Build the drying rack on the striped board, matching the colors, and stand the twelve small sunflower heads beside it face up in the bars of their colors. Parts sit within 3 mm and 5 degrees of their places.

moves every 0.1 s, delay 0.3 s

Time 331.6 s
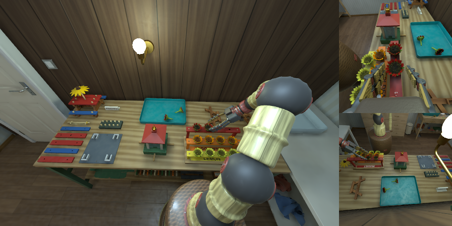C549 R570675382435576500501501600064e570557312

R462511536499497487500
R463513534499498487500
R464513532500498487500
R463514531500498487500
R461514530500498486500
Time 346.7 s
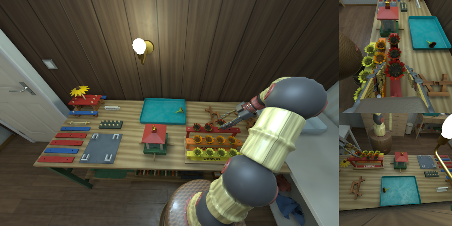C549 R585672381442582504502497600056e573556308

R499504499
R499504499
R499504498
R499504498
R500504498
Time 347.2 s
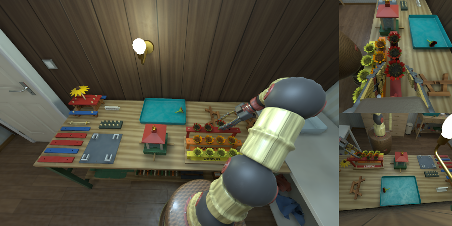C549 R585675381443582504502497600056e574557309

R500503499
R499503499
R499504499
R499504498
R500503499
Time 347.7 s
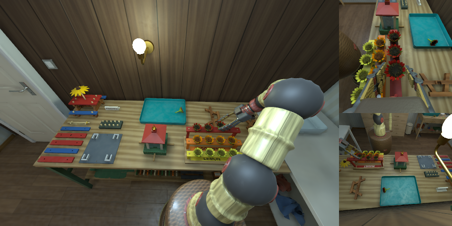C549 R585678381442582504502497600056e574558310

R500503499
R499504499
R499504498
R499504498
R500503499
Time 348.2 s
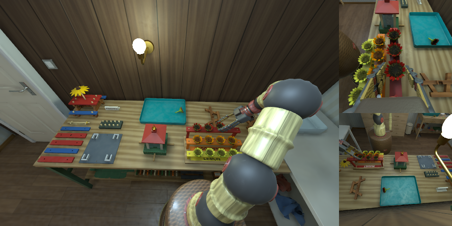C549 R585681381443582504502497600056e575559311

R500504499
R499503499
R499501498
hold
hold
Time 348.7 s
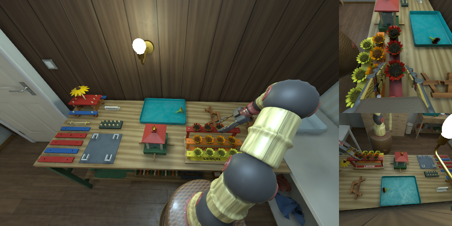C549 R585684381442582504502497600056e576560312

hold
R500499499500500500510
R499499499500500500509
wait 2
R500498499
hold
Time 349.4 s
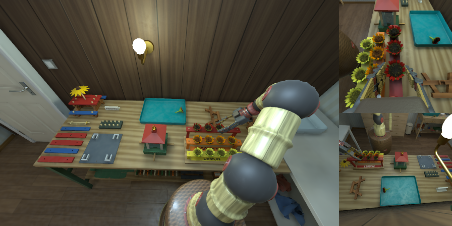C549 R585684381443582504502497600056e576560312

R500496499
R503489499
R507481500500502499500
R507475505500508497500
R503474511500513495505
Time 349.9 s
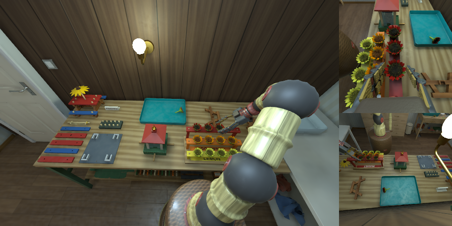C549 R585683381442582504502497600065e576560312

R497481515499516494500
R492491516498517493500
R489497517498518493500
R489498517498518494500
R489499516498518494500
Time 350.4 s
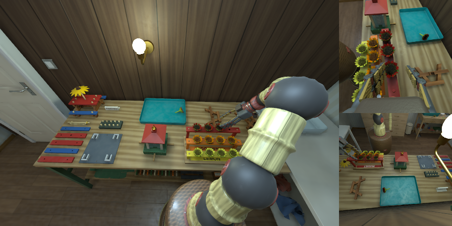C549 R587673387451586514522497598066e569553306

R489499516498518494500
R489500516497517494500
R489499516497517495500
R488500516496518495500
R488501516496518495500
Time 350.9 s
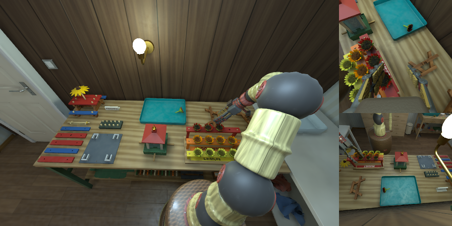C549 R581673397469592523555497583070e561550304

R488501516495518495500
R489501516495518496500
R489502516495518496500
R488504516495517497500
R488503517495518497500
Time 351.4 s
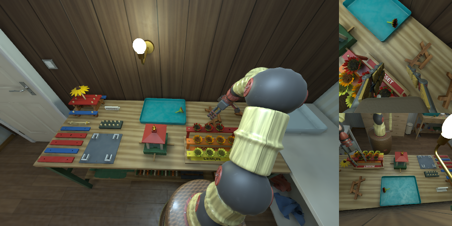C549 R576675406485596523577498563070e555549308

R488503515494518497500
R488503515494518498500
R488504516494518499500
R488505515494518499500
R489505515494518499500
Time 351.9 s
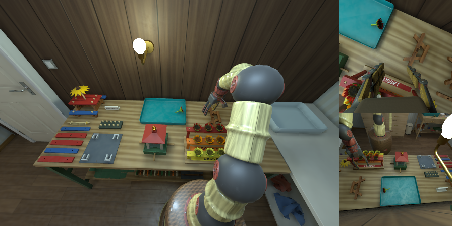C549 R570677415497599515594498535070e551553318

R488505516494517499500
R488506515494517500500
R487507516494518501500
R488507516494518501500
R488507515494518501500
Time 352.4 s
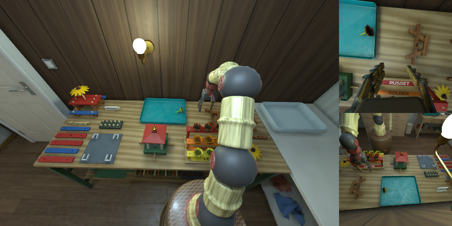C549 R563681424502600503600498503070e548562331

R488507515494517502500
R488508515494517503500
R487509516494518503500
R487510516494518503500
R487510516495518504500
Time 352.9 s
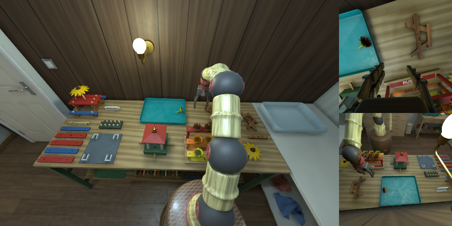C549 R557686432498599490595499470070e548575344

R487509515495517504500
R488510515496517504500
R487511516496518505500
R487511516496518505500
R488511516496518505500
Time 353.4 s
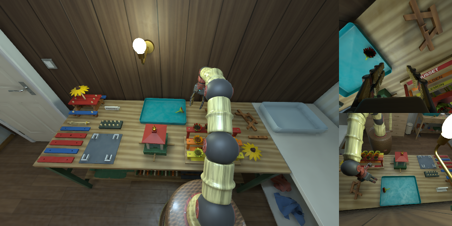C549 R550692441487597481580499440070e549591356

R488512515497518506500
R487512515497518506500
R487512516498517506500
R486514515498517507500
R486516514498517507500
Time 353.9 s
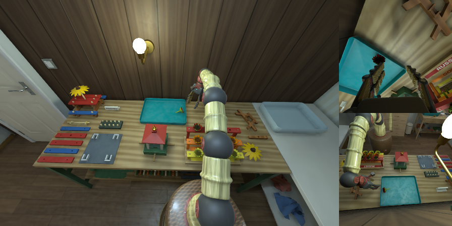C549 R544699451472594480556499417070e551608363

R487516511499514505500
R487515508500511504500
R489512504500507503500
R492511500501504502500
R495506498
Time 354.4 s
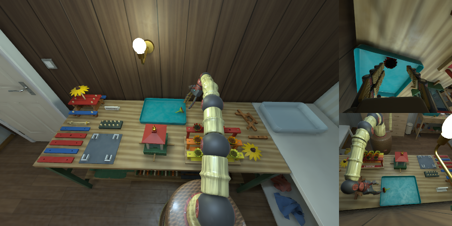C549 R537708459457589486530499405070e553621366

R497501497
hold
R499499498
hold
hold
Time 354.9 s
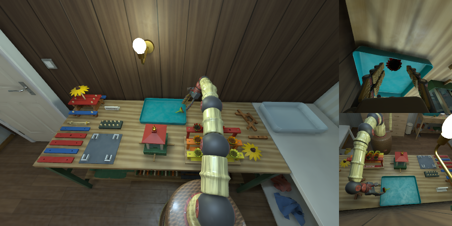C549 R534713460454588489525501403070e552621367

hold
hold
R499497496
hold
R500497497
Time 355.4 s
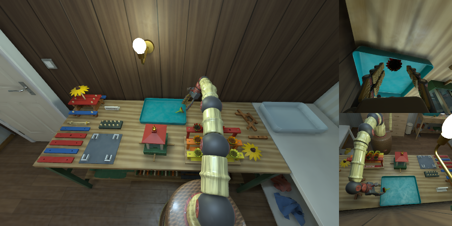C549 R534713460454588489525501403070e552622367

hold
hold
hold
hold
hold
hold
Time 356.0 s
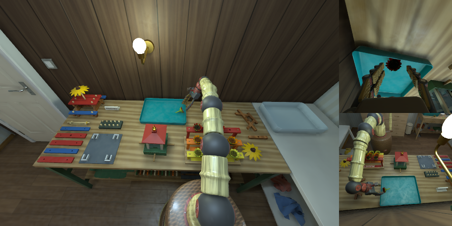C549 R534713460454588489525501403070e552621367

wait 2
R493505499500499500497
R488513500500498500500
R485521498
R486522497500499500500
R489518495
R492511496
R496504496
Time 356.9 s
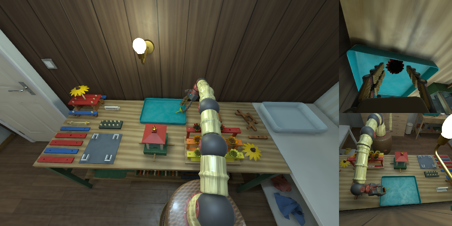C549 R529721460455588487527500404067e550628368

R498501497
hold
hold
hold
R499498497500500499485
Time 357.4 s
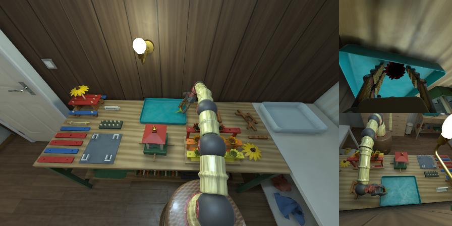C549 R527725460455588487527500404067e549630368

hold
hold
hold
hold
hold
hold
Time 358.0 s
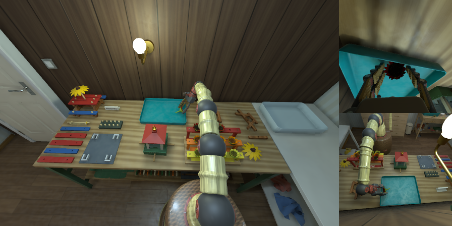C549 R527725459455589487527500404064e548629368

hold
hold
R499498498500500500496
hold
hold
hold
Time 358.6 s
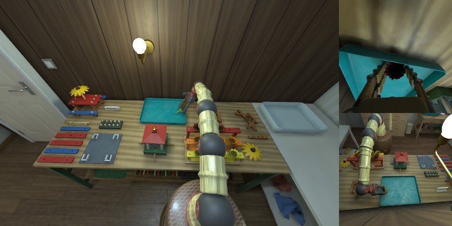C549 R527725460455588487527500404056e548630368

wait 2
R502488498
R505477498
R511462497501501499500
R515456493501501498500
R521456486502501494500
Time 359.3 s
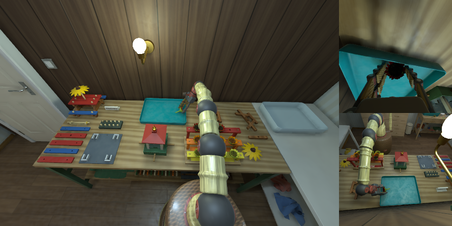C549 R527723460455588487527500404056e549627368

R524465476502502490500
R528471468502503487500
R531476462502503485500
R533479459503503483500
R534479459503503482500
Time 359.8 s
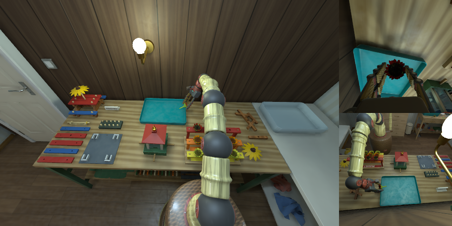C549 R539702451466594493523501403056e550598358

R533478459502504482500
R533479459501504483500
R533479460501504483500
R534479459502504482500
R534479459501504482500
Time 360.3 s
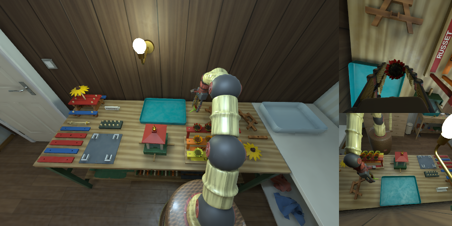C549 R558691431496600500516500401056e549570339

R533478459501504482500
R533478459501504482500
R533478459500504482500
R533478459500504482500
R533479460500504482500
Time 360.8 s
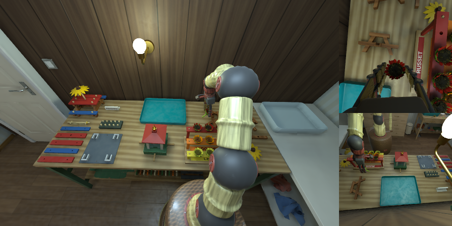C549 R575682412524597503510501400056e546555320

R533479460500504482500
R532479461499505483500
R528483466499504485500
R523488473499503488500
R516495481500502491500
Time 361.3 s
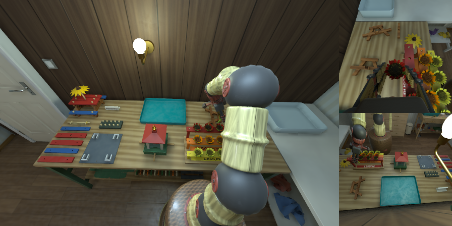C549 R593671391553585501503500400056e544548305

R510500488500502494500
R505503493500501496500
R502502496
Re501494512
Re501494511
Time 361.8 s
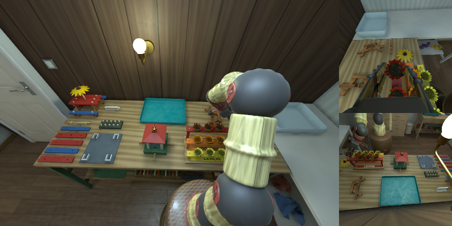C549 R602669380567574498498500400056e544548302

R499499499
R499499499e500497510
hold
hold
hold
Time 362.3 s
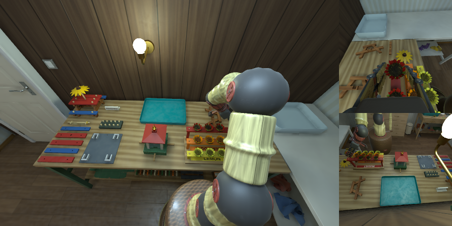C549 R603669380567574499498500400056e544547303

hold
hold
R500499499
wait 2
R499498499
hold
